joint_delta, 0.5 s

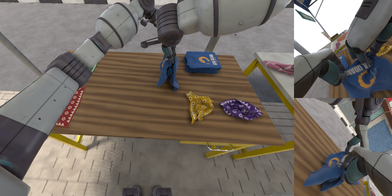R joints 140 34 -123 118 60 -78 86, 698 -128 1019, -2 -32 -95, 100 -5 0, 0, tips 20 51 151, 30 71 154, 6 71 154. L joints 93 12 -55 66 93 -75 -51, 825 -135 1012, 0 -18 -98, 5 98 -18, 0, tips 25 -51 152, 28 -72 155, 6 -67 153. Torso joints 460. Base. Head 0 56. Camera 198 0 1406, 56 0 -83, 0 -100 0

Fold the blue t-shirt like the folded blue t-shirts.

R482449492486497474525500t505520492i499482493m501492497 L473524512519507507480500t499479491i501520492m500506497 T499 B500500500
